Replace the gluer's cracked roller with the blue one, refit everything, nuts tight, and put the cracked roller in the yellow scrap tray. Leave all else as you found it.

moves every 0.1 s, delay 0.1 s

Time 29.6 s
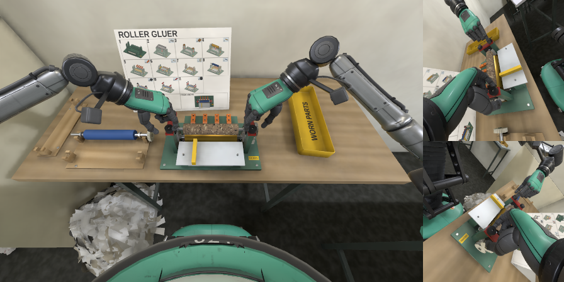C557 R533594322499600501403500474022t515524624i514578626m507543574r490540566l479539560e607566268 L463592324500600500403500476022t515476624i515421626m506457574r490460566l479461559e381552262 E500550

R472500489499502500500i502488498 L527500512500502500500i500511499
R475499501500502501500i501496499 L525500499500502500500i500504499e510505515
R492499514500502500500i500501500e492499511 L508499486500502500500i501500500
R496499519500502500500i499503501 L505499479500502500500i500498500
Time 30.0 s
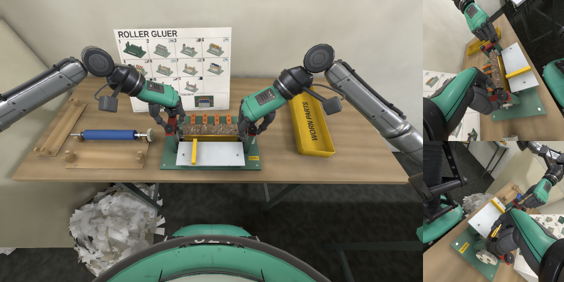C557 R526594320500600500403500477017t519523624i516567624m506543574r490540566l479539560e603567271 L470592326500600500402500478019t512478624i515432625m506457574r490460566l479461559e385554266 E500550

R492499520501502500500t493502500 L508499478500502500500t505497500
R507500517500502501500t493506499 L492500482500502500500t507493500
R529500511500502501500t495509499 L471500490500502499500t506491499
R525500497501503500500t499504499 L475500502500502499500t501497500
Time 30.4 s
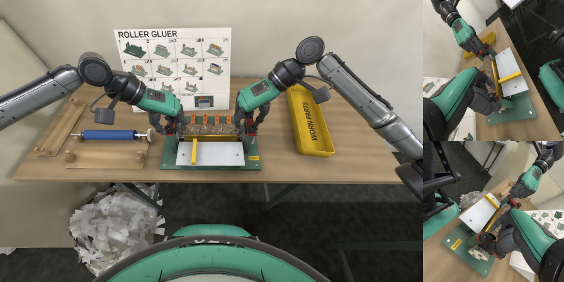C557 R529594328500600500402500480018t514523624i515570625m506543574r490540566l479539560e603566273 L468592319500600500402500481018t516477624i515430625m506457574r490460566l479461559e380551260 E500550

R507500484t501500500 L493500514500503500500t499500500
R503500479499502500500 L497500521
R507500479499502500500i502493499 L492500524500501501500t499501500i499504500
R492500484t501499500i502489499 L507500518500502501500i499510499
